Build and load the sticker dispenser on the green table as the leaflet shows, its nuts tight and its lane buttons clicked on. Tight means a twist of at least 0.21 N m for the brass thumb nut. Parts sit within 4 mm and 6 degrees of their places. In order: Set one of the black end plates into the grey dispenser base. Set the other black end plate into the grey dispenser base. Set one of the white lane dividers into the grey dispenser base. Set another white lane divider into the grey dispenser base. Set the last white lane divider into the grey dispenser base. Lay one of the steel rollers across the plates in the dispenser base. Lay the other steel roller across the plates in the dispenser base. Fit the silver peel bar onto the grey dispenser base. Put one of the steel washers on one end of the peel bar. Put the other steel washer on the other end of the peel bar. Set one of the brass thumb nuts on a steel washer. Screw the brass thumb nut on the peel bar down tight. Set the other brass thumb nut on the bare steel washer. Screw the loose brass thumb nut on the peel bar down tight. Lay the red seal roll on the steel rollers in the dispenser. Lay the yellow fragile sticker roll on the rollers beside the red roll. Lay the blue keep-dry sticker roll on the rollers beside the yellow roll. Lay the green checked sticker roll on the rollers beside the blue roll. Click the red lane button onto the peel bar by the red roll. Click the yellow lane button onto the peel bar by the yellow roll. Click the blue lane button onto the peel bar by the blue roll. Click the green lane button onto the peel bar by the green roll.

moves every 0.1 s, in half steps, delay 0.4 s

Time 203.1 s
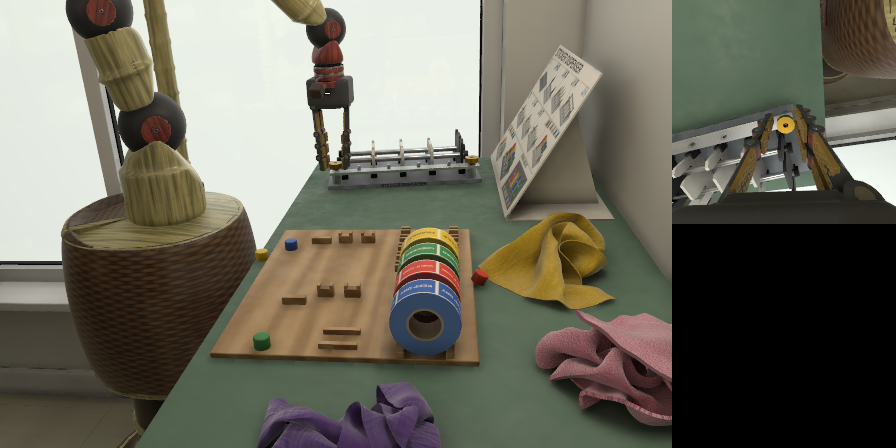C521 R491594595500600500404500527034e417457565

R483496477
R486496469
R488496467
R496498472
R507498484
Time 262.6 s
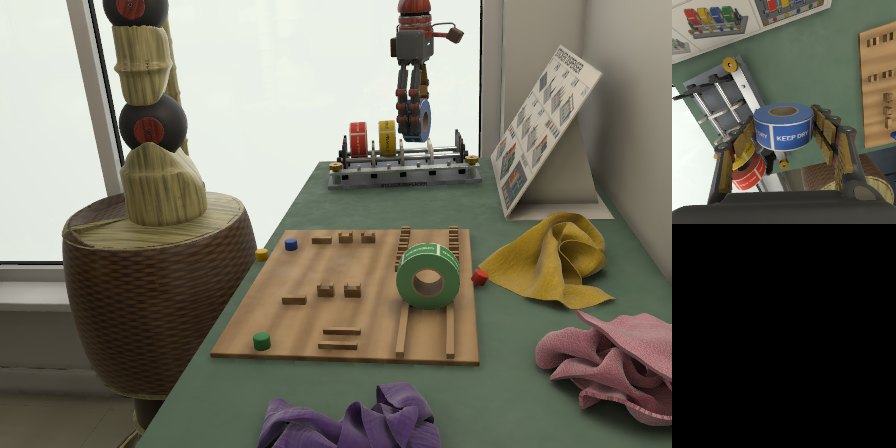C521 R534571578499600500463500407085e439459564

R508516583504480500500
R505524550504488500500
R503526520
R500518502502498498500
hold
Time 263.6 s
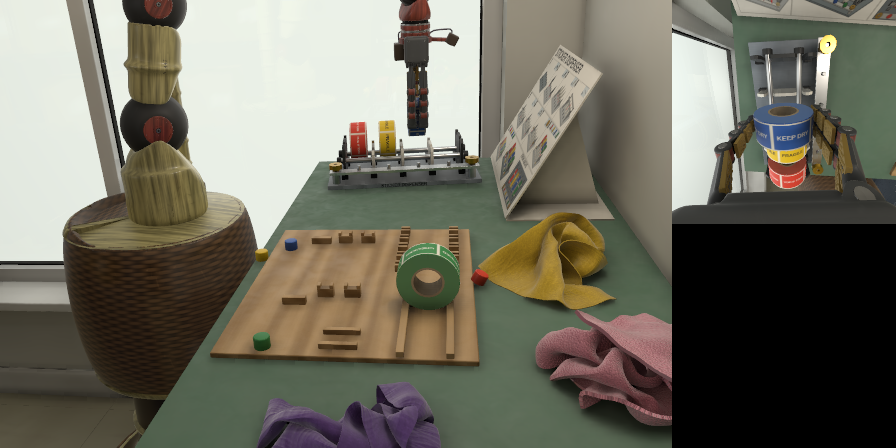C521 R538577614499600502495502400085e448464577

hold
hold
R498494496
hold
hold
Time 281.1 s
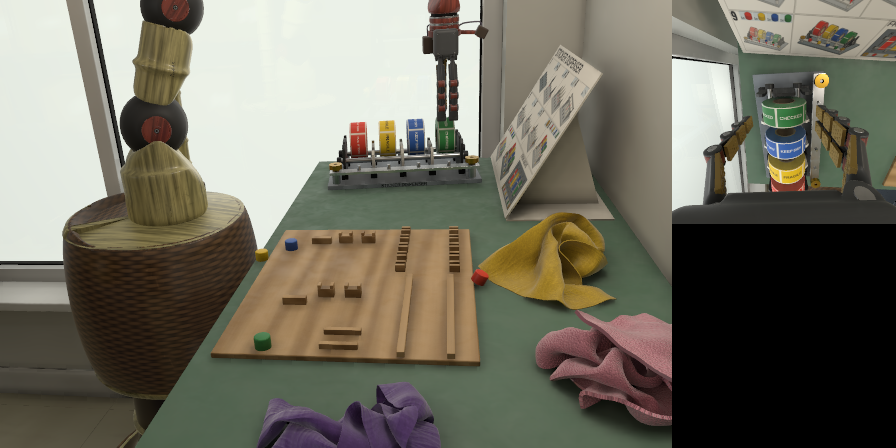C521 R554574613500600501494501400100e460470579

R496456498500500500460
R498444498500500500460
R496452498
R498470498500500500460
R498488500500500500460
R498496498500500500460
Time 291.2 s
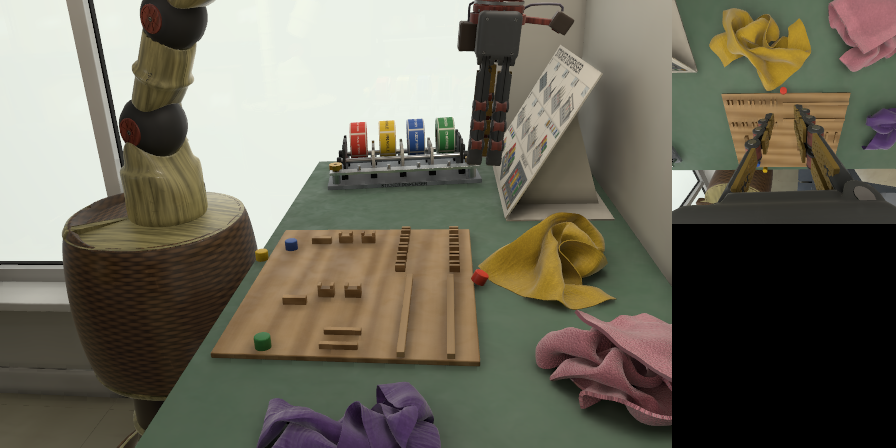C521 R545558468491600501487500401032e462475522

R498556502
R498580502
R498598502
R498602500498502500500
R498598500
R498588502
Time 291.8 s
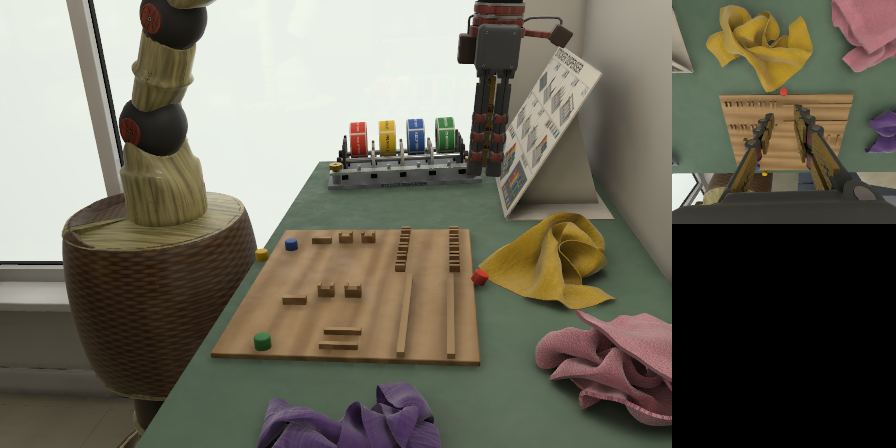C521 R545566468491600501487500401032e463477521

R498566502
R498542502
R498514500
hold
R498496502
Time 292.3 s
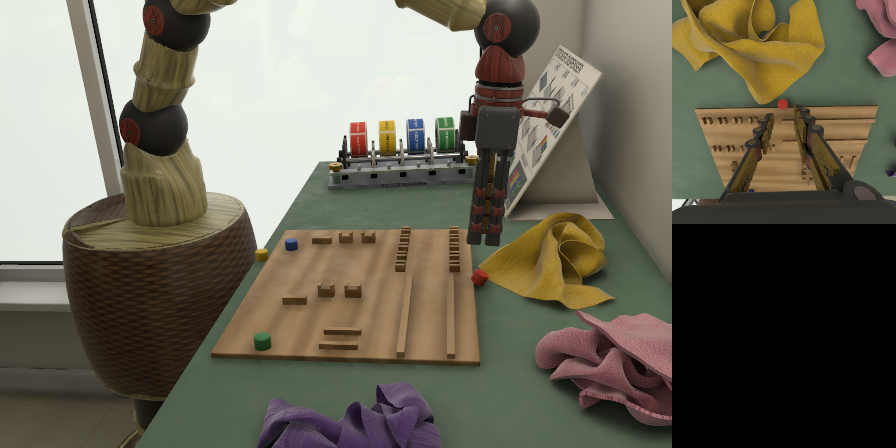C521 R545592468491600501487500401032e468483518

hold
hold
hold
hold
hold
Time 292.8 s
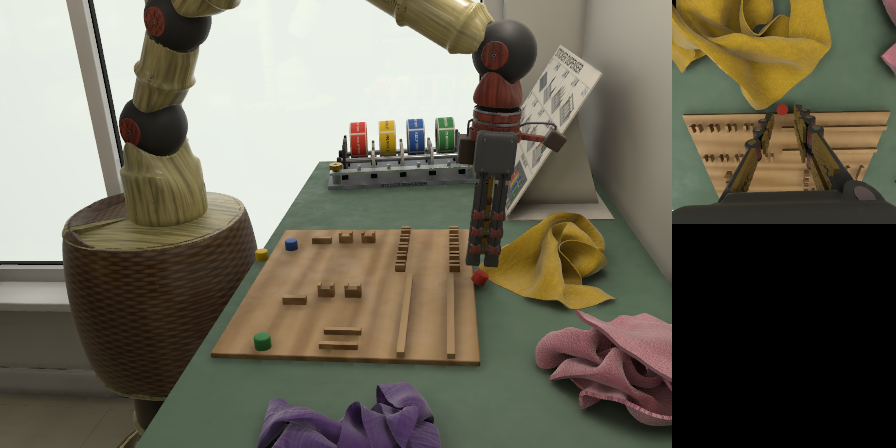C521 R545596468491600501487500401032e468484518

hold
R498500502500496500500
R498508504500492500500
R500524506500488500500
R500536506500488500500
R498536504500492500500
R498524502
R498510502
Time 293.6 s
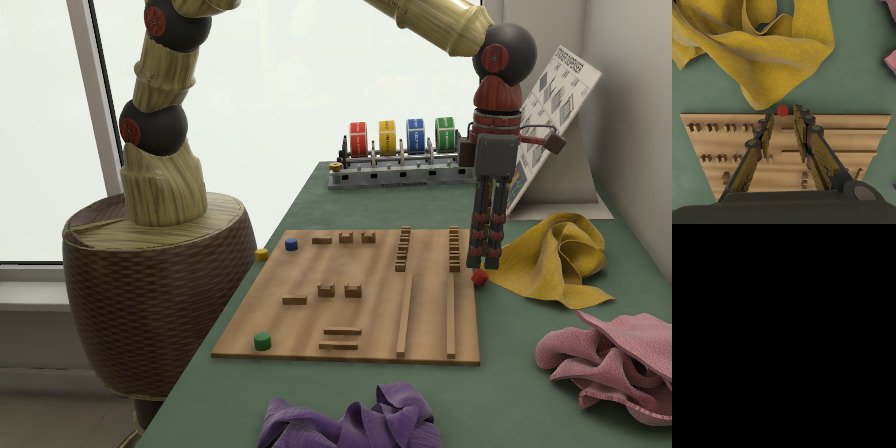C521 R545597468491600501490500400032e468484518

hold
hold
hold
R498496502500498500485
hold
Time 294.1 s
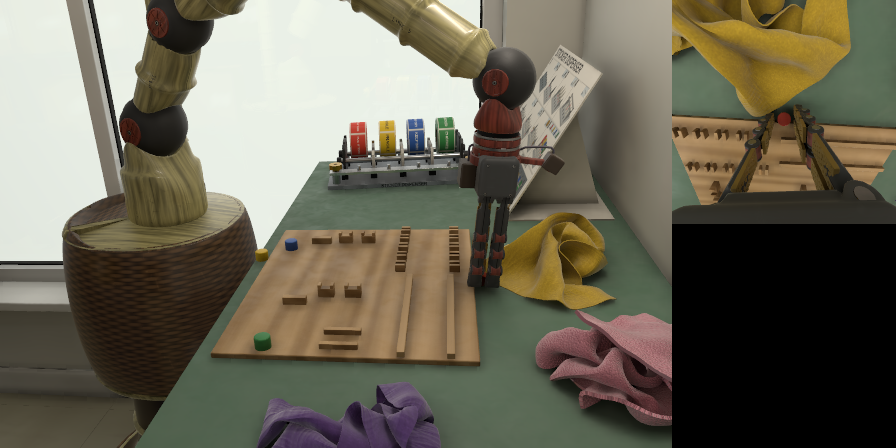C521 R545604468491600500495500400032e470487517

hold
hold
hold
hold
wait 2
R498490502
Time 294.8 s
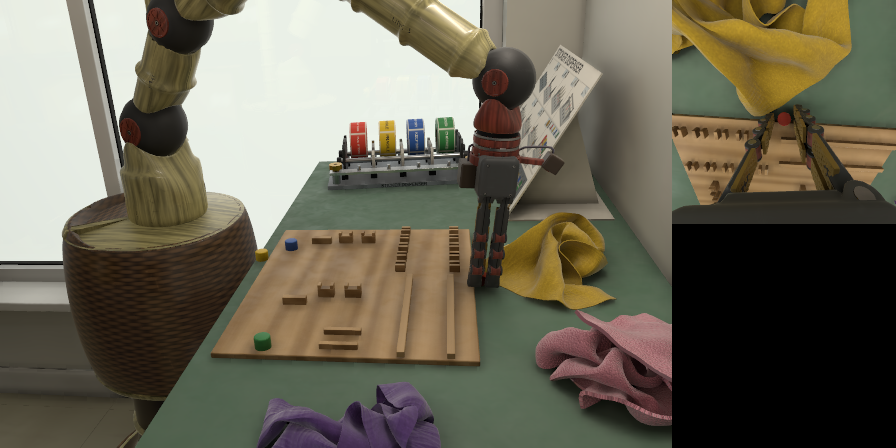C521 R545604468491600500496500400029e470487517

R498476502
R492458506
R481444513500500498500
R460450528500500496500
R435472547500500494500
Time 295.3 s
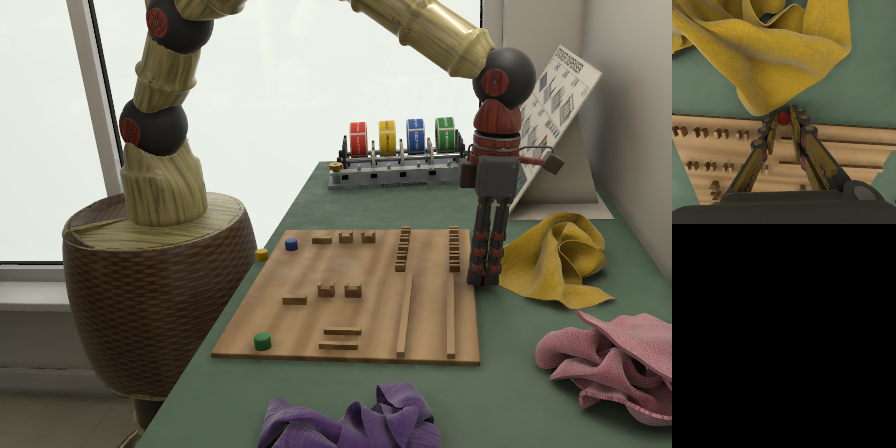C521 R545604468491600500496500400021e470486518

R415494561500500494500
R408502567500502494500
R406502567500502494500
R406504567500500494500
R410504563500498494500
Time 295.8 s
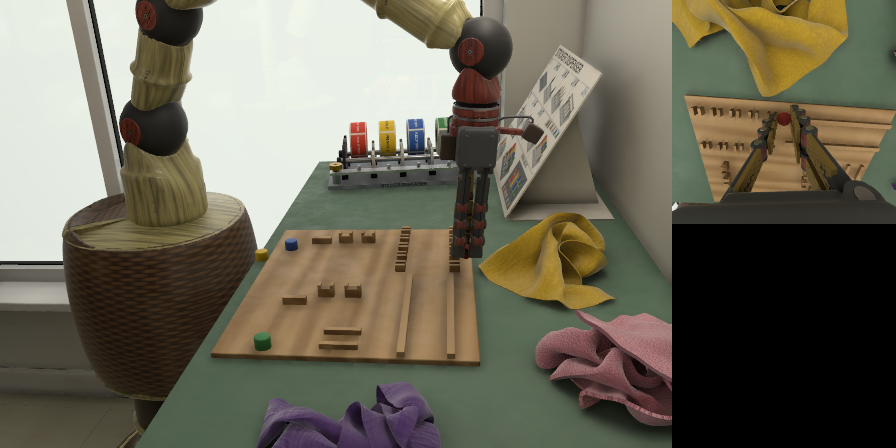C521 R535595475495600500496500400021e457474525

R417504558500500496500
R437508545500500498500
R465516526502500498500
R485518511502500500500
hold
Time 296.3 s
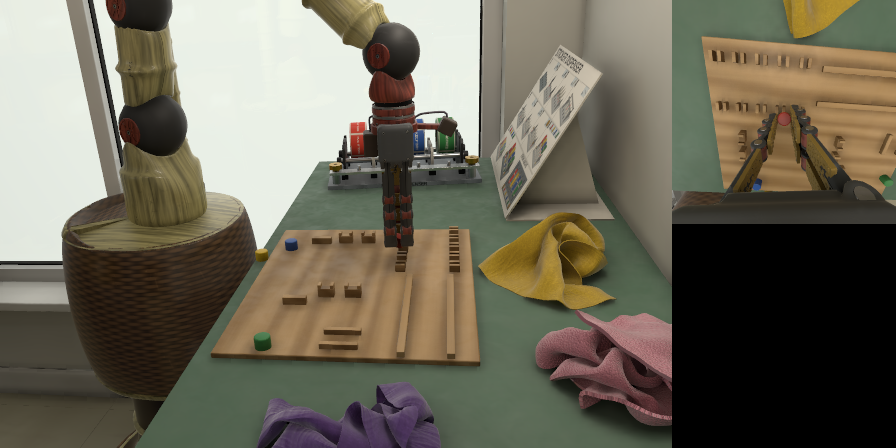C521 R512596492502600499496499400021e437463538

hold
hold
hold
hold
R498498498
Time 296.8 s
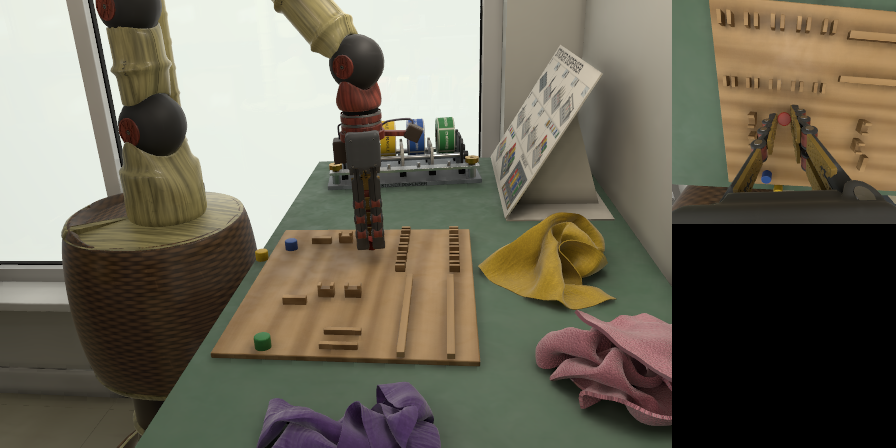C521 R505600497502600500496500400021e434463539

hold
hold
hold
R500504500
R500510500
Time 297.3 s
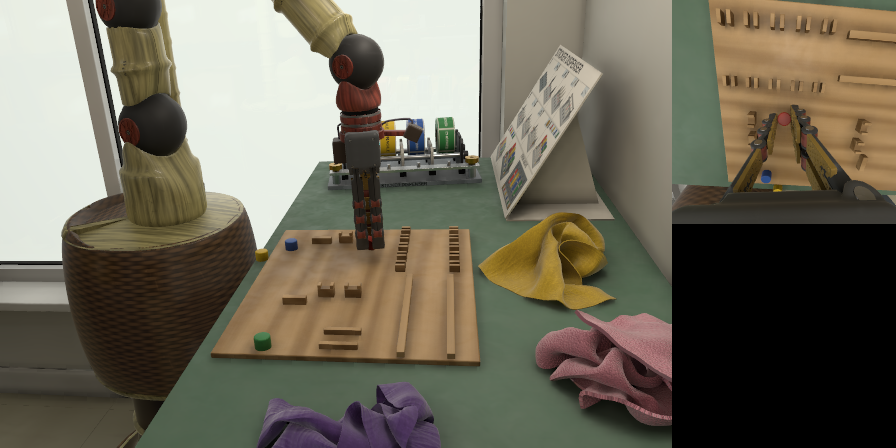C521 R505599496502600500496500400021e434463539

R498514500
R498510500
hold
hold
R498498502500500500511
hold
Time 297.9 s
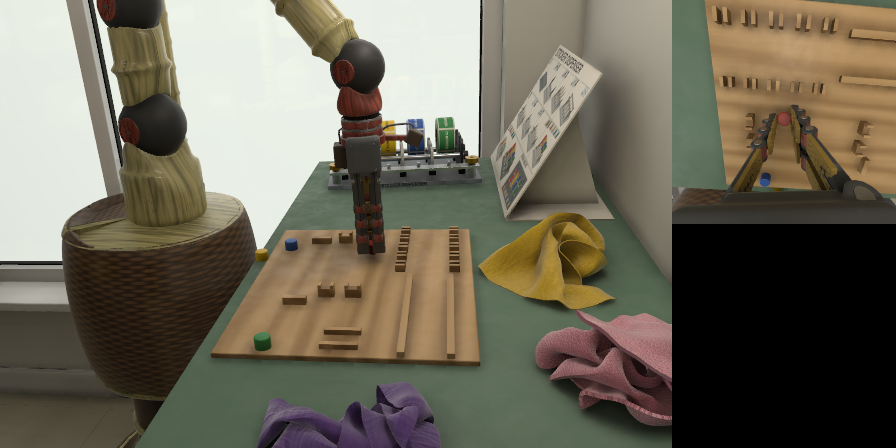C521 R505602496502600500496500400021e436464538

hold
hold
R500498500
hold
R498494500
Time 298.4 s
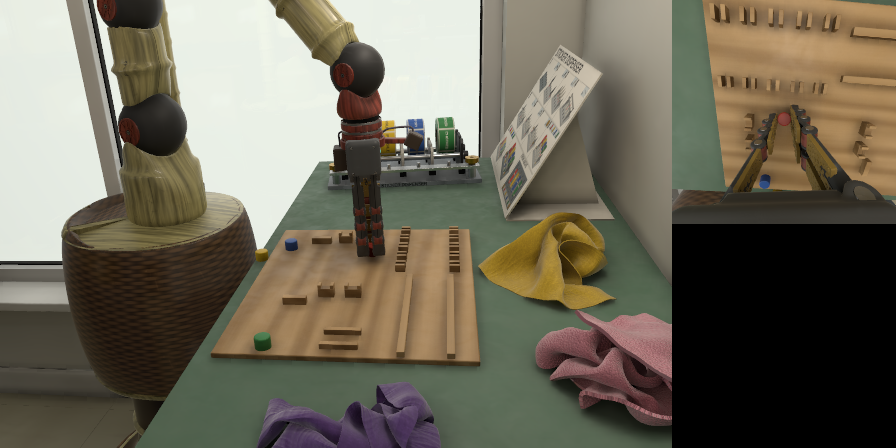C521 R505602496502600500496500400022e436464538

R498482500
R498470500500498500500
R498464502500488500500
R498466502500474500500
R498470500500454500500
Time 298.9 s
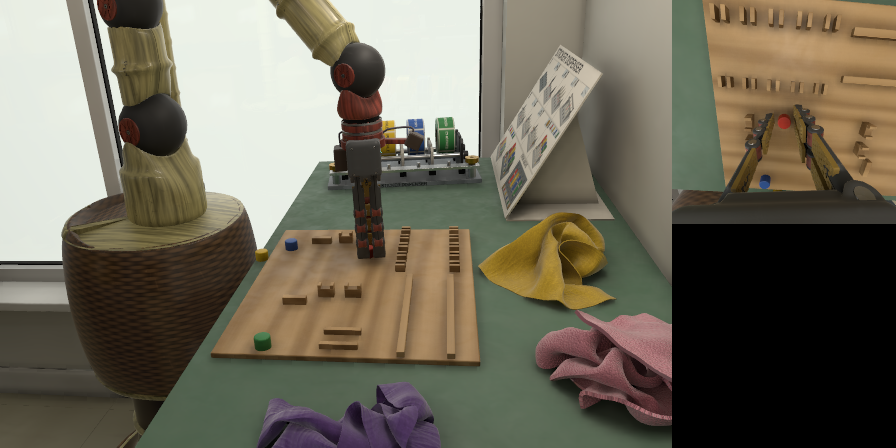C521 R505601496502600500496500400032e435464539

R498476500500438500500
R498482500498430500500
R498486500498426500500
R498486502500426500500
R498486502500426500500
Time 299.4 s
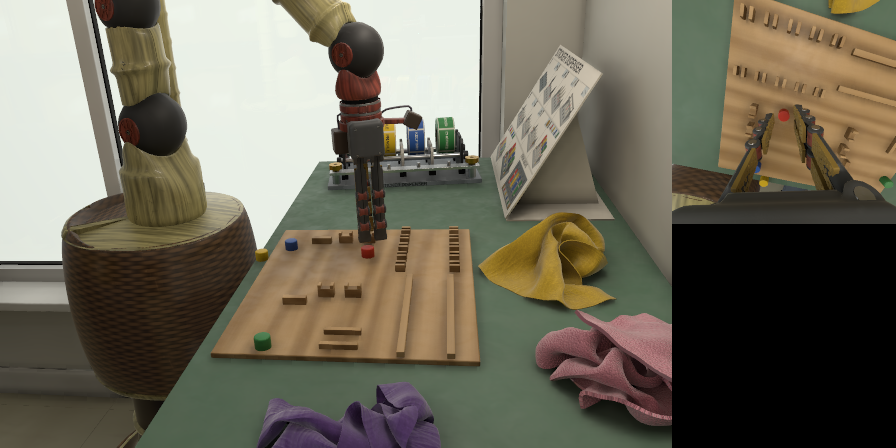C521 R505594496502600500520500402032e432462540

R498488500500426500500
R498490500498426500500
R498490500498426500500
R498488502498426500500
R498488500500426502500
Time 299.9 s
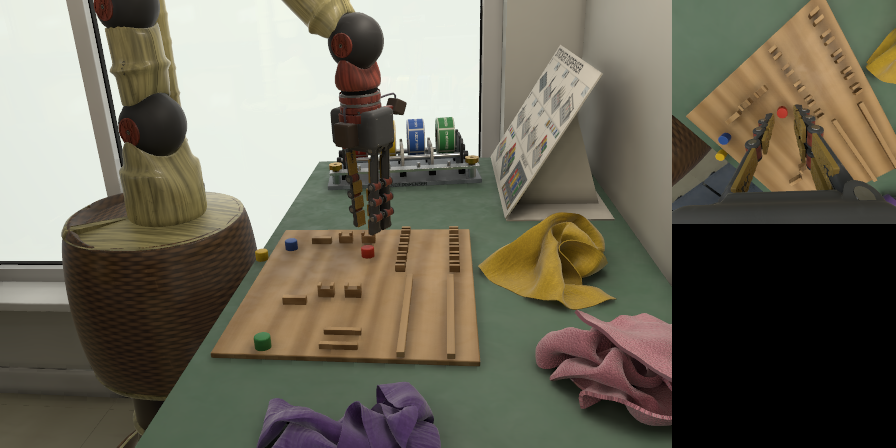C521 R505591496502600501580499440032e431461541

R498490500500426502500
R498492500500426500500
R498492500498426500500
R496492500498426500500
R498494502500426500500
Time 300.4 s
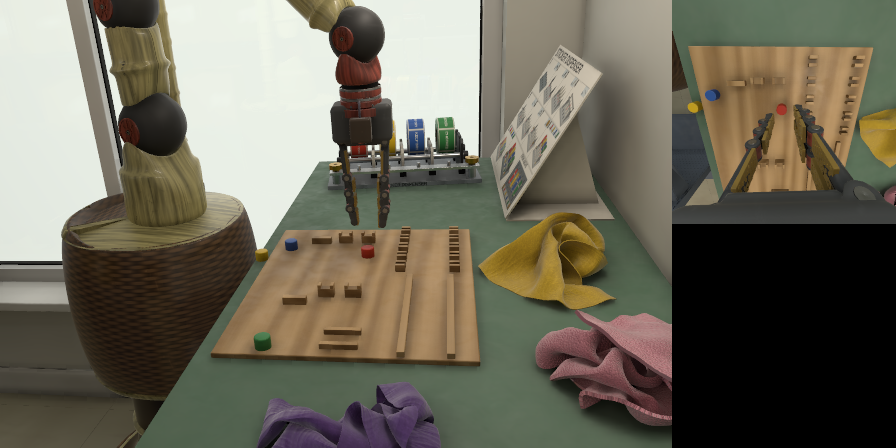C521 R505589496501600501600499496032e430460542

R498496502500428500500
R498500500498432500500
R498510500498446500500
R498518500500462500500
R498526500500480500500
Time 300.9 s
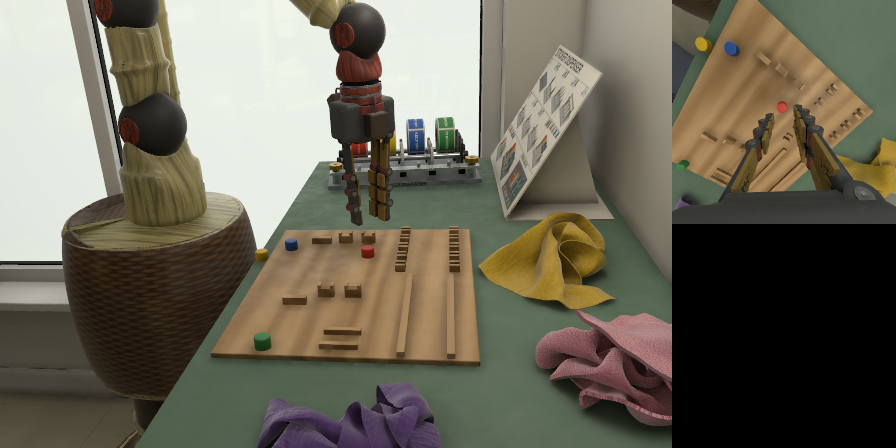C521 R505588496500600500581499558032e430460542

R498526500
R498518502
hold
hold
hold
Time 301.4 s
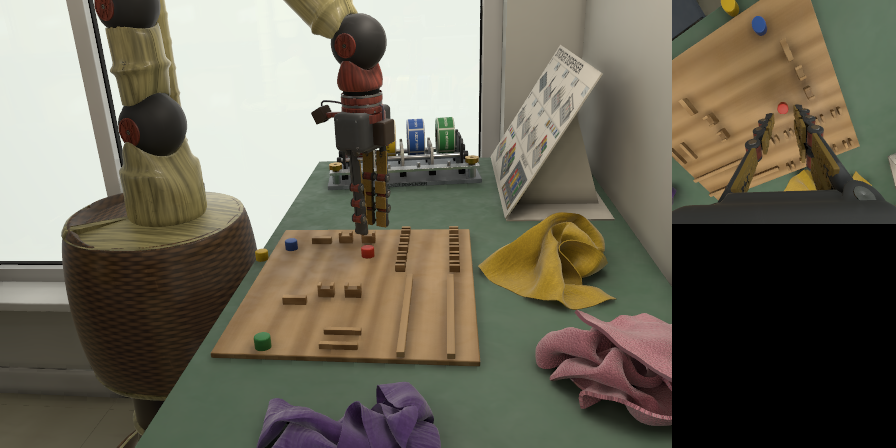C521 R505593496500600500555500583032e432461541

hold
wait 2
R496504500
R494514500
R492528502
R494536502
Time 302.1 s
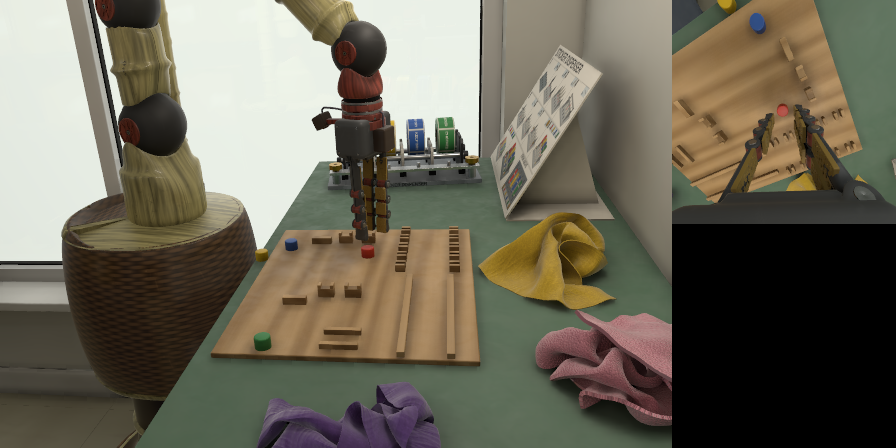C521 R505595496500600500555500583032e433462540

R496532500
R496522500500500500500
hold
hold
hold
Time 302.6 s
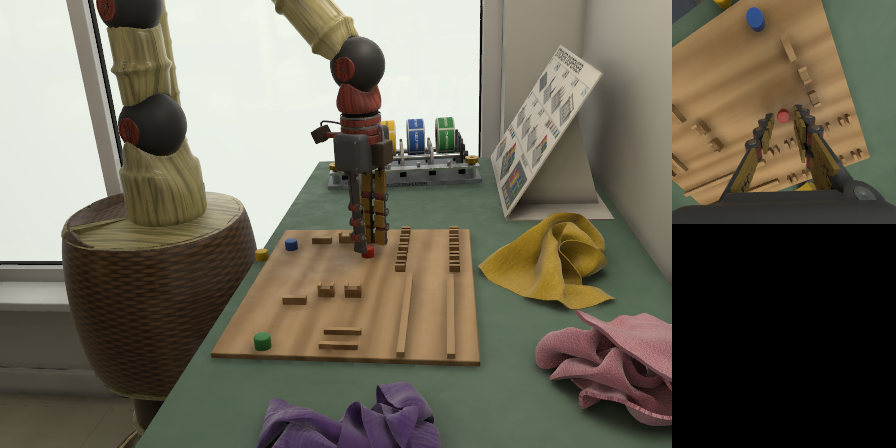C521 R504601496500600500555500583032e435463539

hold
R500498500500500500468
hold
hold
hold
hold
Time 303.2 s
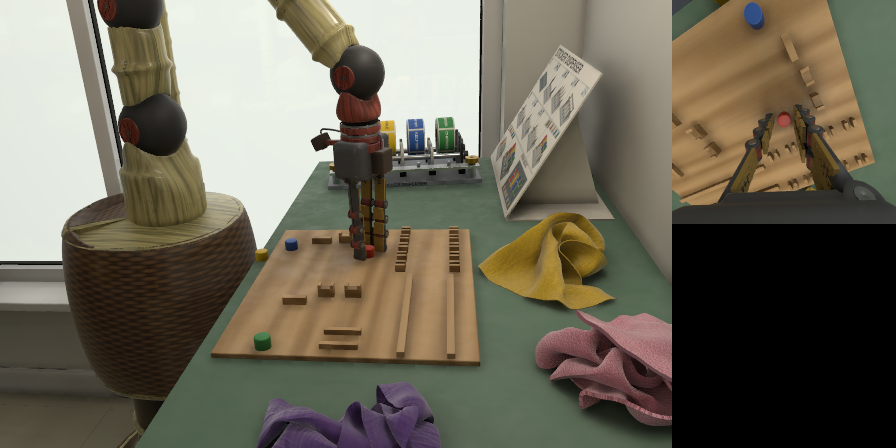C521 R503603496500600500556500583032e437464538

hold
hold
hold
hold
hold
hold
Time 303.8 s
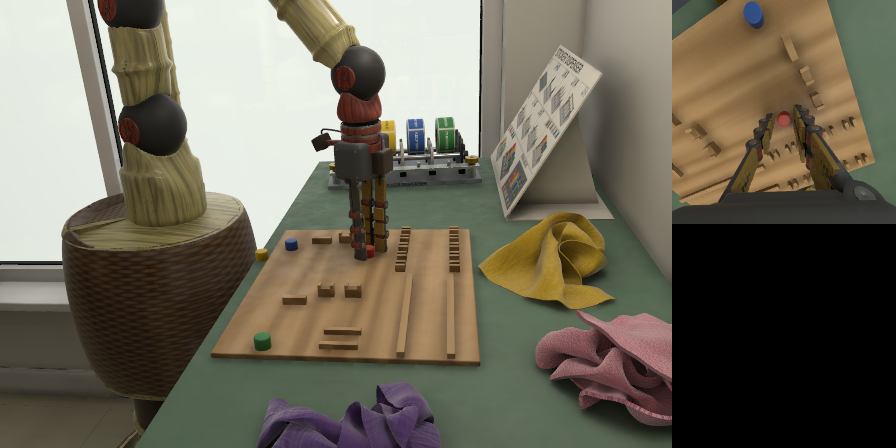C521 R504603496500600500555500583028e437464538

hold
R498494502
R498482502
R498466506500496500500
R497440522500486500500
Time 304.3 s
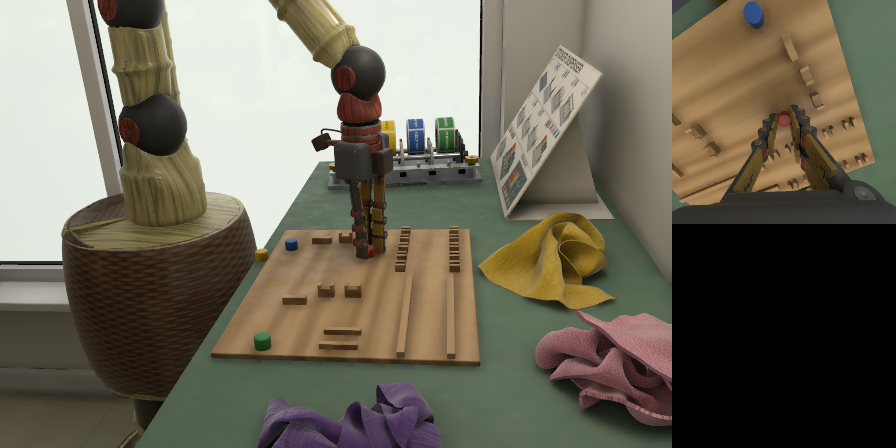C521 R504603496500600500555500583020e437464538

R498424544500474500500
R498432574500456500500
R499456600502440500500
R500476614502430502500
R500484618502428502500
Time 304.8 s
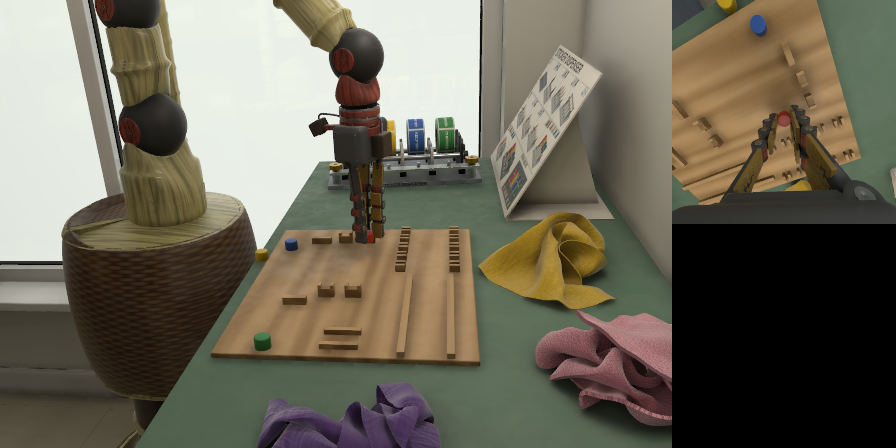C521 R503595499500600500550500587020e433462541

R500488618502428500500
R498490618504428500500
R498488618504426500500
R498488616504426500500
R498488616502426500500
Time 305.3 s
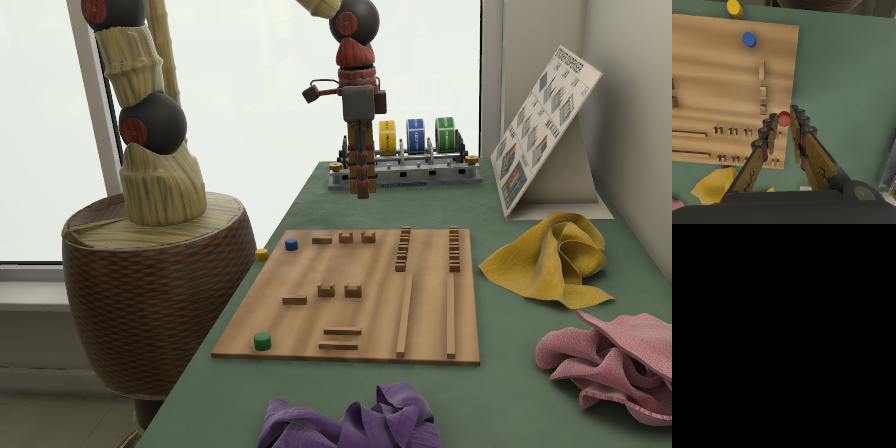C521 R504586529500600499491501600020e421457554

R498488618502428500500
R498488618504428500500
R498488616504428500500
R498488616504426500500
R498490614504428500500
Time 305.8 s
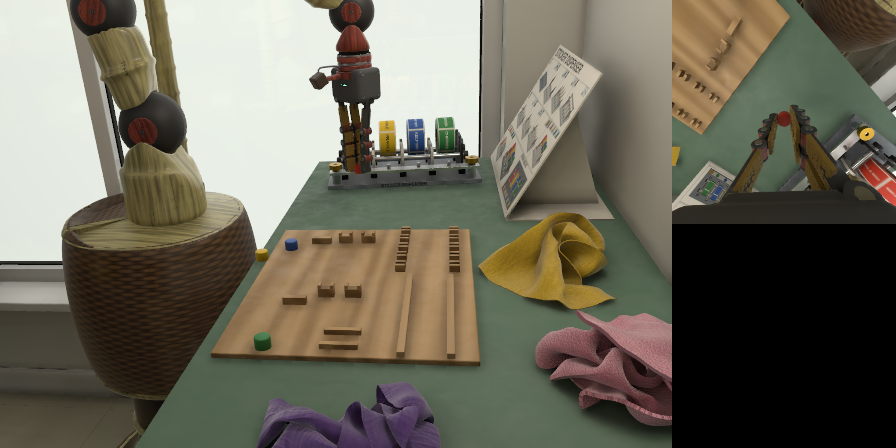C521 R503584556500600498437501578020e416456558

R498500602504436500500
R500510582502448500500
R499522550502468500500
R499528522502486500500
R498520504502496500500
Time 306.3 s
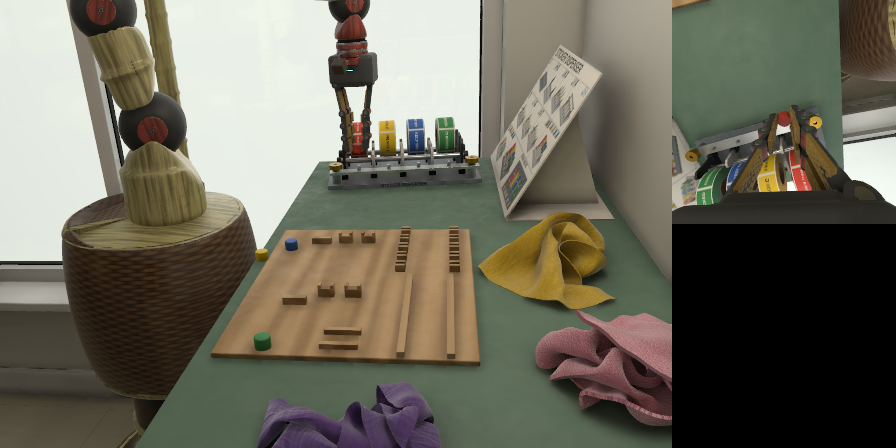C521 R503581586500600499403501525020e417456562

hold
hold
hold
hold
hold
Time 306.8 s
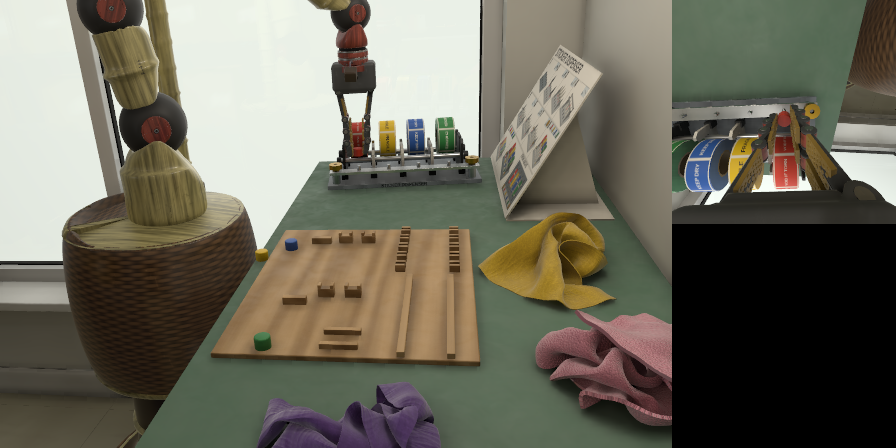C521 R503587595500600500400500505020e422457566

R498510498
R498524498
R498530498
R498526498
R498522498
R498518498
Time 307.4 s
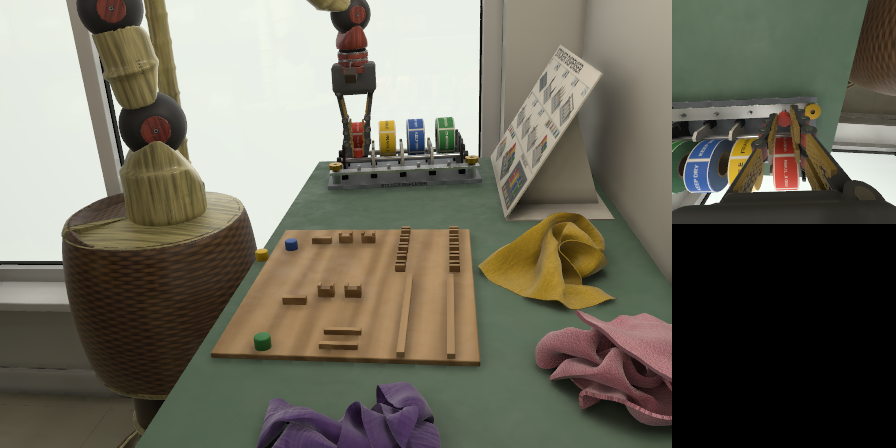C521 R504589595500600500400500505020e424458566

R498508498
hold
R498500500
hold
hold
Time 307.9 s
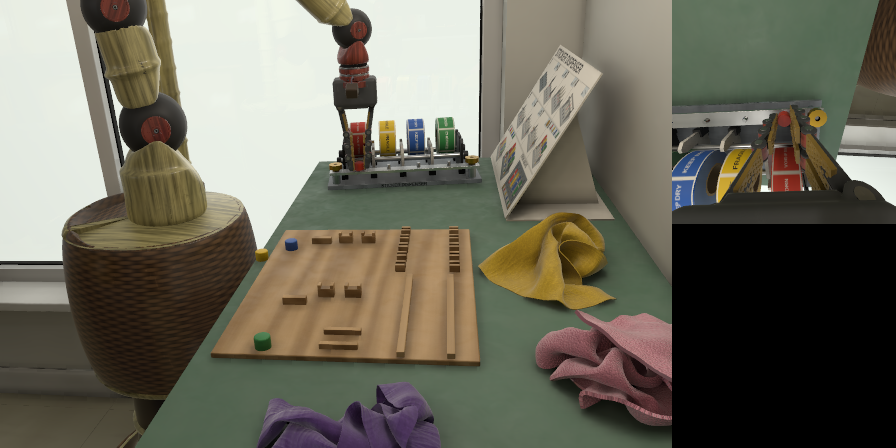C521 R504595595500600500400500505020e427459568

R498506500
R498512500
R498518500
R498524500
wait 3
R498512500
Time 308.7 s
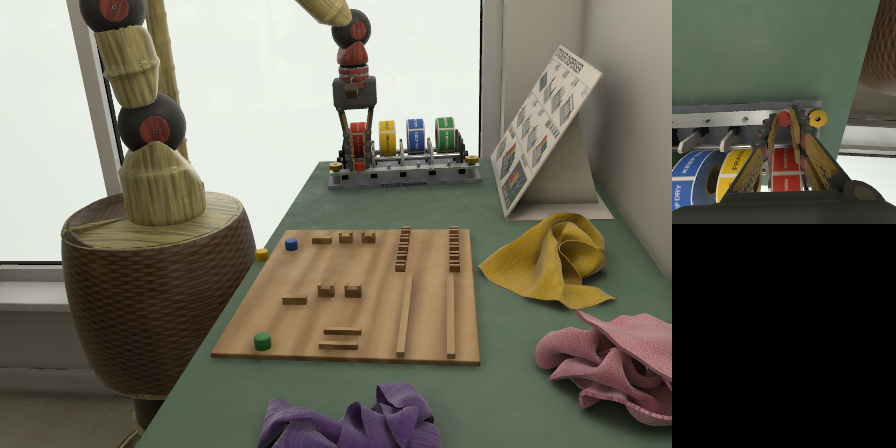C521 R504595595500600500400500505020e428459568

R498502500
R498496500
R498494500
hold
hold
hold
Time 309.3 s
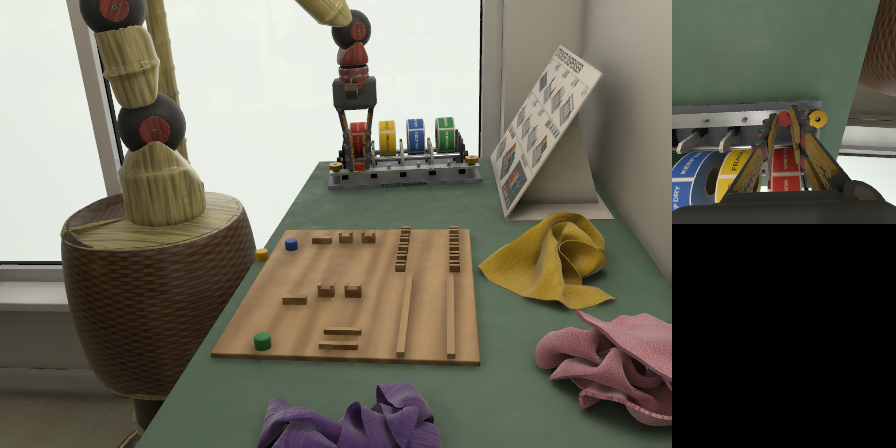C521 R504595595500600499400500505019e428459568

R500492500502498500512
hold
hold
hold
hold
R496498498
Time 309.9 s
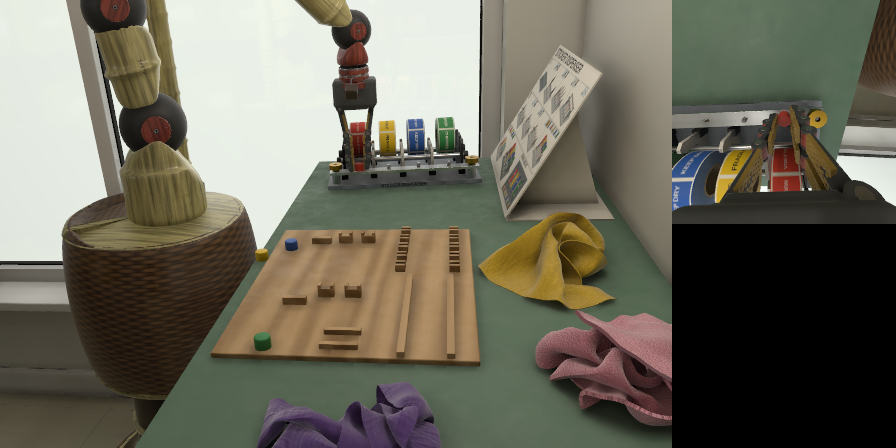C521 R504595595500600500400500505019e427459568

R496490498
R496476498
R496458496
R495440490
R484442469
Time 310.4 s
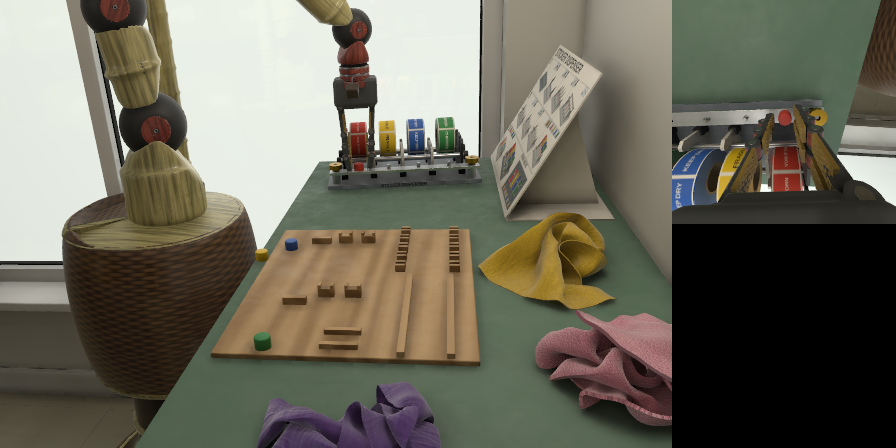C521 R504595596500600500400500504032e427459567

R469464442
R456488418500502500500
R451500405
R449504399
R448506397
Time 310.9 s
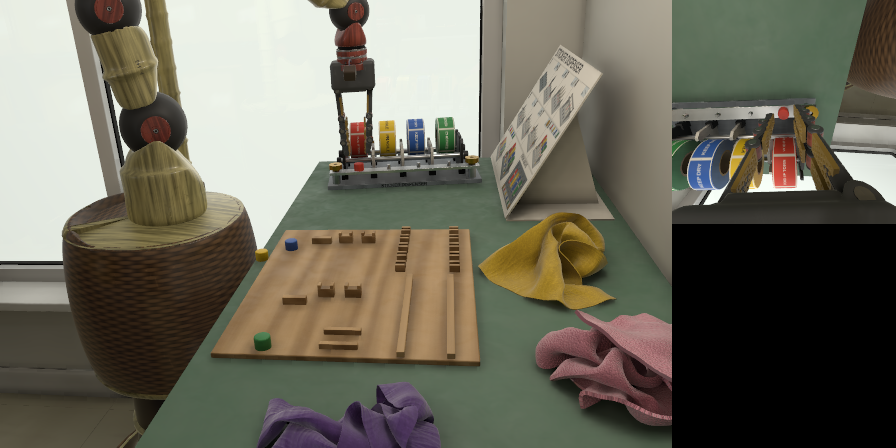C521 R503584593500600500400500504032e419456564

R448506397
R448506397
R448506397
R448506397
R448506397
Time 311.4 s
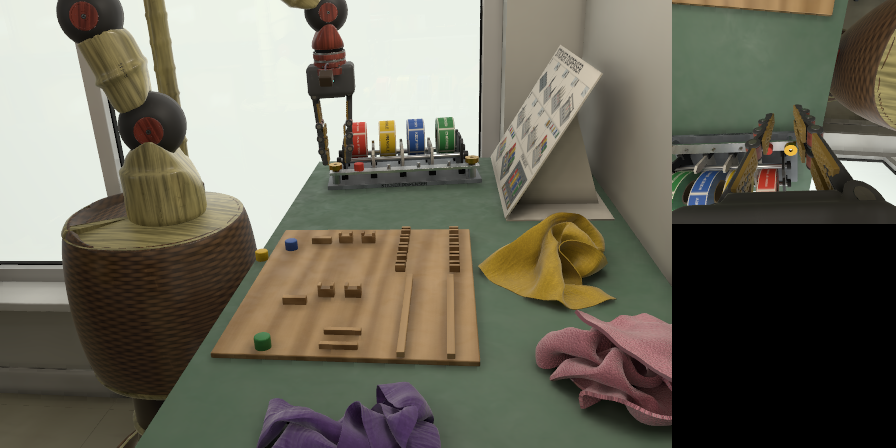C521 R491584569500600502400500505032e405455559

R448506397496502502500
R448506397
R448506397
R448506395
R448506395
